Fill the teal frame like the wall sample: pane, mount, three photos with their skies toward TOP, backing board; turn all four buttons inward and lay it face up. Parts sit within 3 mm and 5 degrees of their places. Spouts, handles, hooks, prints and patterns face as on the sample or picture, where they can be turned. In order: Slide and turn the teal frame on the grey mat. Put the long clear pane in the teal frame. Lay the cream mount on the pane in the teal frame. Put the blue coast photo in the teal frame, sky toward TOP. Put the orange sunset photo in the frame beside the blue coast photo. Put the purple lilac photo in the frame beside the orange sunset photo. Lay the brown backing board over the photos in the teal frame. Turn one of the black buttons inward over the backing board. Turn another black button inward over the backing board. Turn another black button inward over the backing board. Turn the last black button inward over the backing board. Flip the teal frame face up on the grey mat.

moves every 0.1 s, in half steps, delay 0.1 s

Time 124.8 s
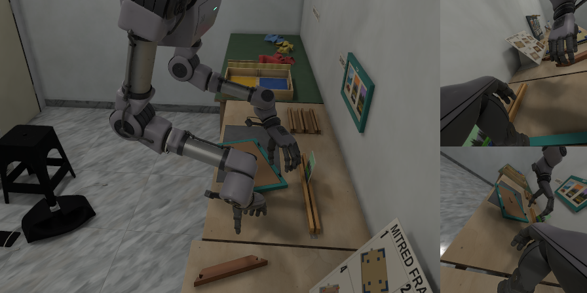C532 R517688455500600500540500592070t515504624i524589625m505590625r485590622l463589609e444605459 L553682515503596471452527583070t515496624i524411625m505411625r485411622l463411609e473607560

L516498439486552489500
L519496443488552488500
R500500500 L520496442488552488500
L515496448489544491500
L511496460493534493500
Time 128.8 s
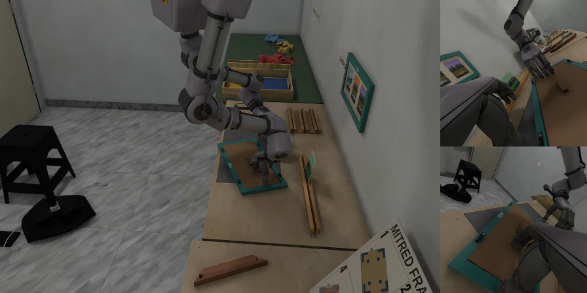C532 R538702527500600500477499597071t516504624i524589625m505590625r485590622l463589609e484608486 L549695584522590463454543578070t515496624i524411625m505411625r485411622l463411609e477610594

R499516498 L489516498
R499520498500500500500t498501500 L480506497
R497522497 L476500492
L477500492
Rt497502500 L476500488
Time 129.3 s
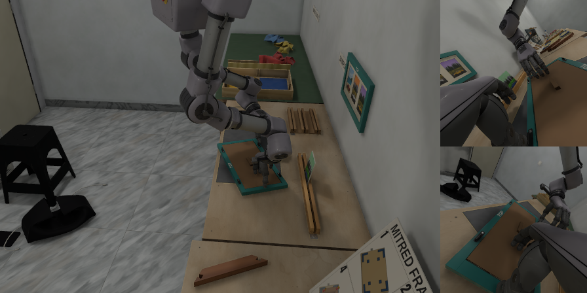C532 R538702528500600499477500597071t517503624i524589625m505589624r485590622l463589609e484608487 L546697584522590464455543578070t511496624i524411625m505411625r485411622l463411609e474610594

Rt496503501m500501502 L474502484t505500500
L479502478499500503500t507500501
L485500478t509499501
Rt495504501 L491502476t510498501
R498522494t495504500i500501501m500502502 L492502475t511496501
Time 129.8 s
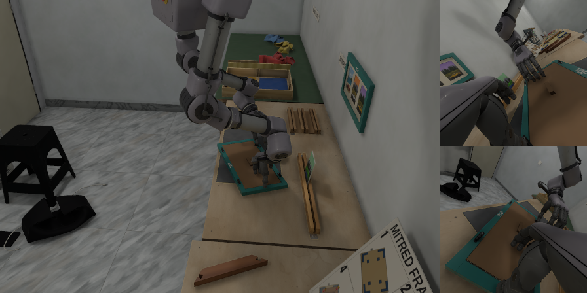C532 R538702528500600499477501597071t517502625i524589625m505588625r485590622l463589609e484608487 L543697580522591464455542579074t510500624i524411625m505411625r485411622l463411609e470611590

Rt495505500 L496502478t511495501
R498522494m500503502 L496502478t510493501
Rt494505500i500501500 L497502482t510491501
Rt494506500 Lt510490501
L492500497t510489501
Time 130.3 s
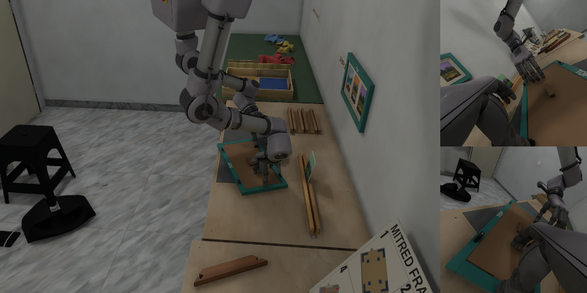C532 R538702528500600500477500597071t516502624i524589626m505588625r485590622l463589609e484608487 L543697578522591465455541579076t514501624i524411625m505411625r485411622l463411609e470611588

L486496508t509488501
Rt494506500m500503502 L483482507t509487501
Rt494506500 L482468498
Rt493506500i500501499 L458472491t498498500
L427486488t493505500
